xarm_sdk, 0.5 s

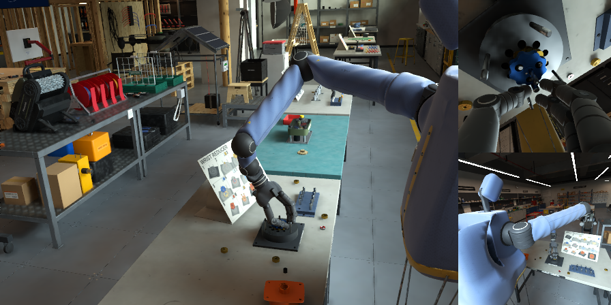R 555 -276 76, -53 -7 -85, -46 -81 36, 9, tips 0 -17 177, 15 18 178, -15 12 177. Base. Camera 282 1134 871, 31 -89 -33, -95 -31 -5
arm.set_servo_cartesian([554.6, -275.5, 76.0, 157.1, 23.1, -39.0])
arm.set_gripper_position(51)
arm.move_thumb(0.0, -16.7, 176.6)
arm.move_index(15.2, 17.9, 178.2)
arm.move_middle(-15.2, 12.0, 177.0)
base.move(0.0, 0.0, 0.0)

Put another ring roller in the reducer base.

arm.set_servo_cartesian([554.1, -275.1, 87.2, 157.1, 23.1, -39.0])
arm.set_gripper_position(71)
arm.move_thumb(0.0, -18.3, 176.7)
arm.move_index(15.2, 17.4, 178.2)
arm.move_middle(-15.2, 16.4, 177.9)
